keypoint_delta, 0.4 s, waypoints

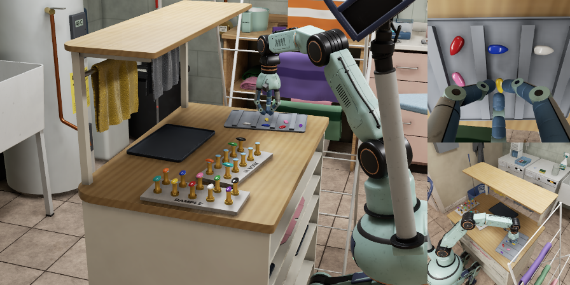R 205 704 2167, 0 100 0, -75 0 66, 12, tips 0 -14 147, 12 7 147, -12 7 147. Base. Camera 1600, 0 36 93, 100 0 0

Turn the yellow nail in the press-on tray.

R504499515488500496511500503i501500499m500500500
